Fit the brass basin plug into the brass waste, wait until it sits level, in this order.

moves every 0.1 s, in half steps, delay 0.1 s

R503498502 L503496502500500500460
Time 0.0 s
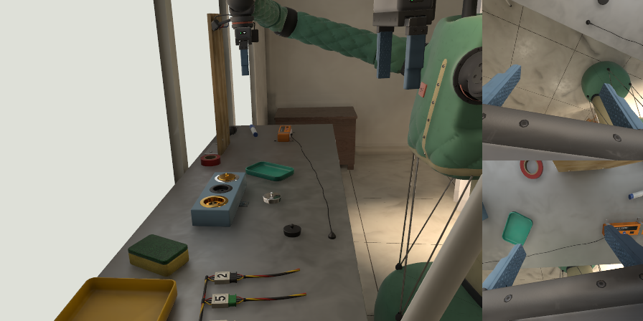C518 R503536567500600500500500600110e548501684 L560525410500600500499500600110e681495381

L498500508500500500460
L491506516500500500460
R501496503 L479514529500500500460
L466520543500500500473
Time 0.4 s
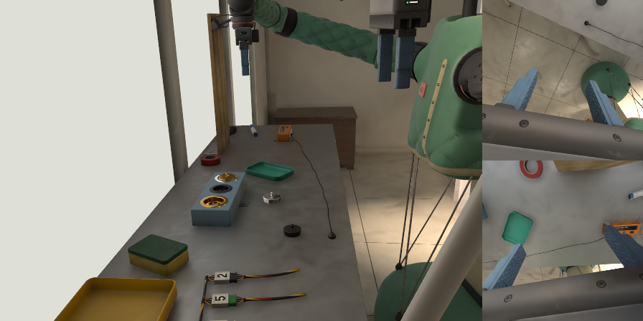C518 R503536567500600500500500600110e548501684 L559526412500600500499500600057e680495381

L455528555
L448534563e436450516
L444536567e435414534
L442534570e426416537
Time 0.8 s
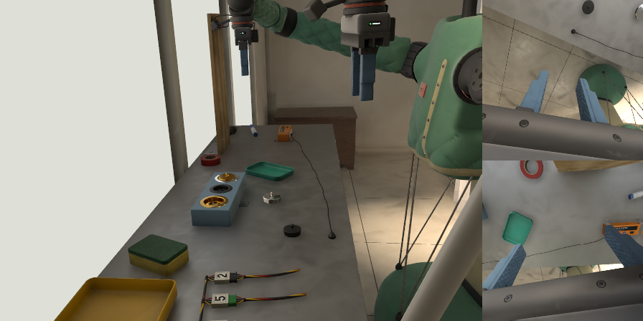C518 R502536567500600500500500600110e548501684 L549533423501600500499500600040e670491382

L439538576e412436533
R502498501 L437542575
L437542575
L436540576501500503500
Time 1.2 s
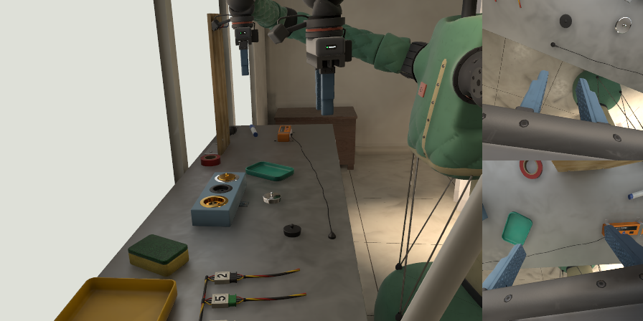C518 R502536567500600500500500600110e548500684 L536541437501600500499500600040e655476389

L435540578
L435540578
L435540578
L436540576e388486547
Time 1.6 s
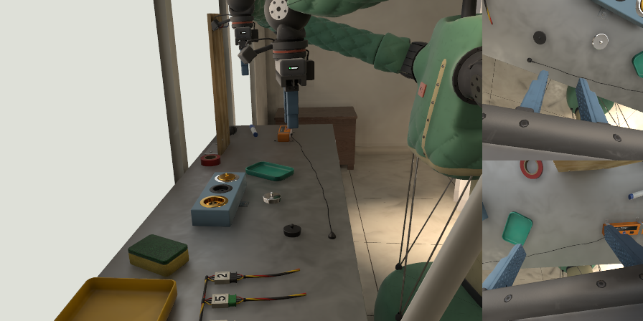C518 R503536567500600500500500600110e548500684 L522551453501600500499500600040e636467398

R503498502 L437540575e388494547
L435542574
L433542577
L435544578e388522547
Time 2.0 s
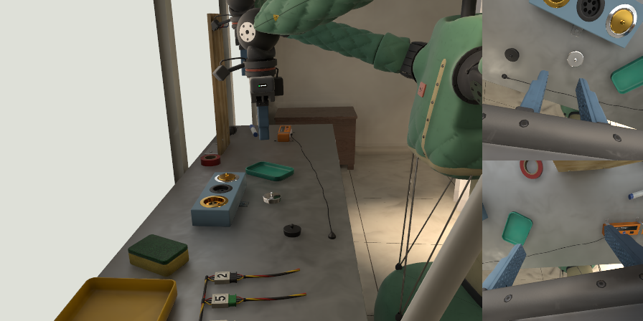C518 R503536567500600500500500600110e548500684 L509560468501600500499500600040e616463407

L436544576e388550531
L437548570e392558529
R503496499 L441550568e397558531
L450548559e410548537
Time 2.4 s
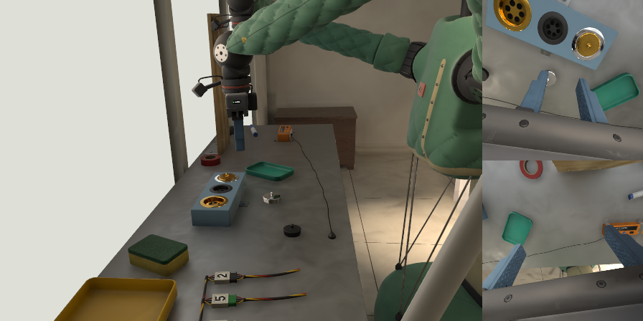C518 R503536567500600500500500600110e548500684 L495570483501600500499500600040e596469415

L461542549
L473528535
L485518522
L495506509
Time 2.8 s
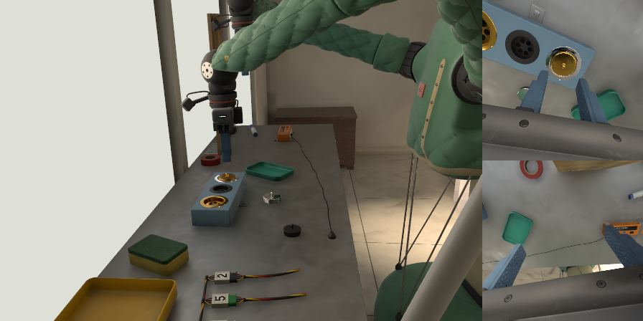C518 R503536567500600500500500600110e548500684 L488579492500600500499500600040e583475421

L499500502
hold
hold
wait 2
L503494502
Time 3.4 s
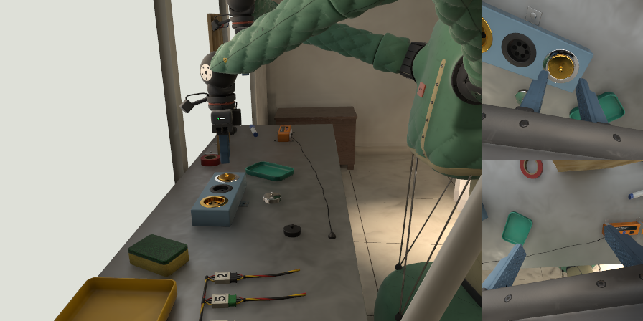C518 R503536567500600500500500600110e548500684 L487580492500600500499500600040e582475422

L503492502
hold
hold
hold
L503510502500500500484
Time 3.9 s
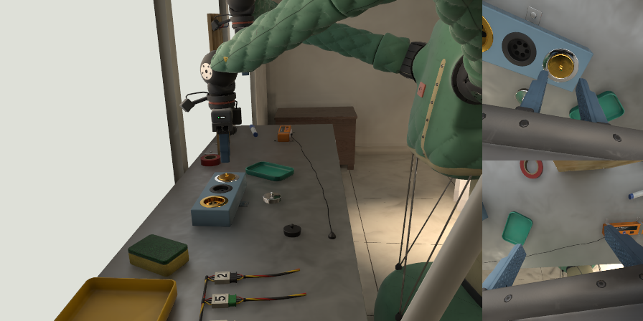C518 R503536567500600500500500600110e548500684 L488579492500600500499500600040e582475422

L503524499
L504538498
L501544498
L503538499
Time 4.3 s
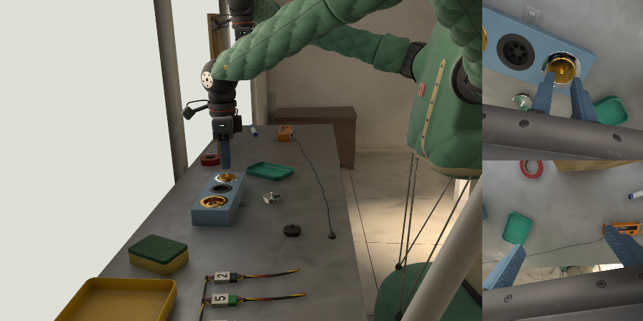C518 R503536567500600500500500600110e548500684 L488585492500600500499500600024e581477422

L502524501
L503508502
L503500502
hold
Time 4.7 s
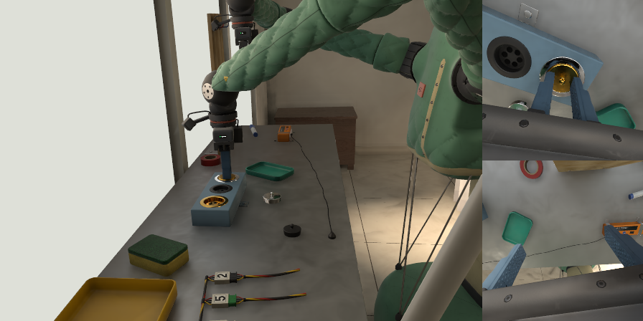C518 R503536567500600500500500600110e548500684 L488590492500600500499500600024e579479422

L502496501500500500476
hold
hold
hold
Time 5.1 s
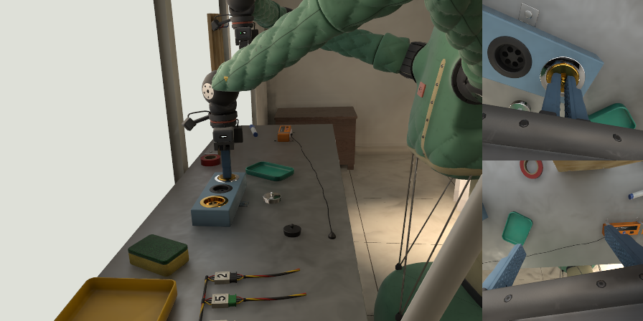C518 R503536567500600500500500600110e548500684 L488590491500600500499500600007e579479422

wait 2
L501488503
L502476501
L501462498
L500454491
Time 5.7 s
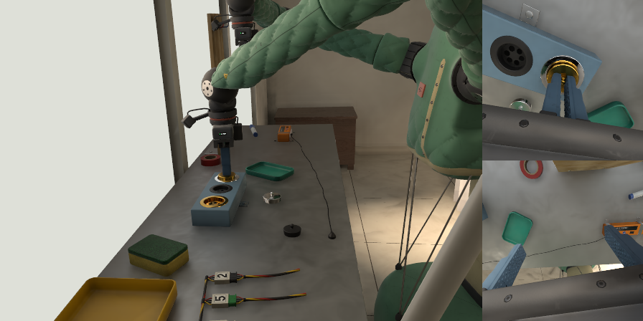C518 R503536567500600500500500600110e548500684 L488588491500600500499500600007e580478422

L496456466
L493466439
L489480418
L489490413
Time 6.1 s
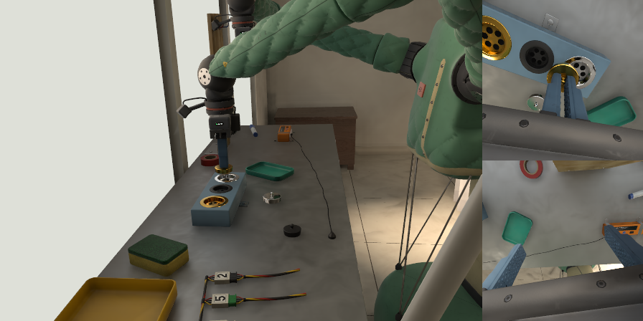C518 R503536567500600500500500600110e548500684 L486580483500600501499499600007e585477418

L488496408
L489498413
L490502423
L493508436
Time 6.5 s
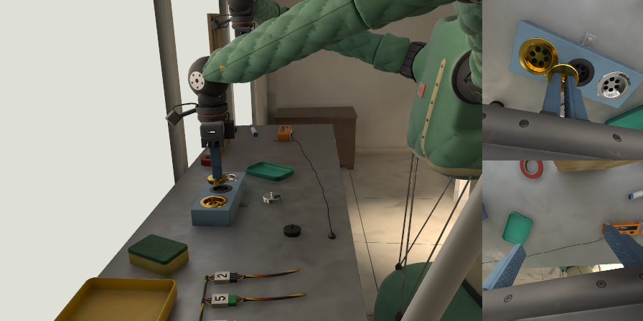C518 R503536567500600500500500600110e548500684 L484581464500600501499499600007e590481411

L496512459
L498516478
hold
L502500501
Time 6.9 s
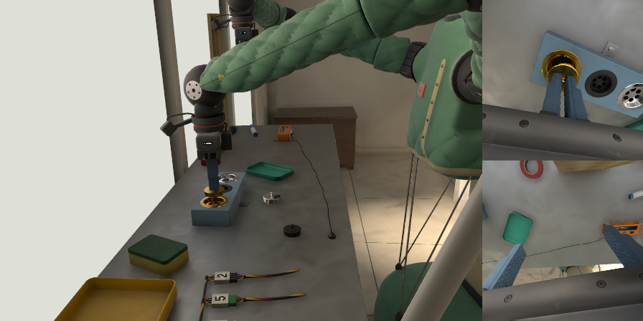C518 R503536567500600500500500600110e548500684 L482584456500600501499499600007e592485407

hold
hold
L502502501
L502510501
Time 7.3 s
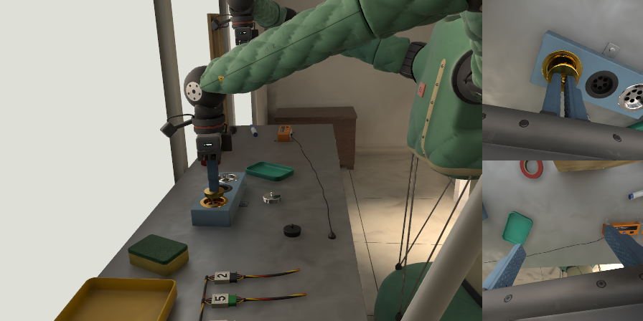C518 R503536567500600500500500600110e548500684 L482584456500600500499500600007e592485407

L502514501
L502512501
L502510501
L503508502
